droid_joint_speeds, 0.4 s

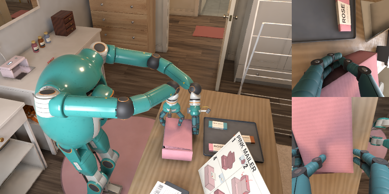R joints 98 13 -84 59 95 -80 -122, 491 88 97, 2 0 -100, -99 -14 -2, 66, tips 0 -45 145, 12 38 147, -12 39 147. L joints 75 40 -70 57 -69 54 -68, 623 101 54, 18 -56 -81, -1 -83 56, 0, tips 0 4 145, 12 -4 146, -12 -6 146. Torso joints 488. Base. Camera 690 -886 1061, -26 74 -62, 95 31 -2

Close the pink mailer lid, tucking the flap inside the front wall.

[-0.02, -0.06, 0.03, -0.16, 0.07, -0.08, -0.11, 0.54, 0.000, -0.012, 0.004, 0.000, 0.013, 0.000, 0.000, 0.010, 0.000, 0.00, 0.00, 0.00, 0.00, 0.00, 0.00, 0.00, 1.00, 0.000, 0.000, 0.000, 0.000, 0.000, 0.000, 0.000, 0.000, 0.000, 0.000, 0.000, 0.000, 0.000]
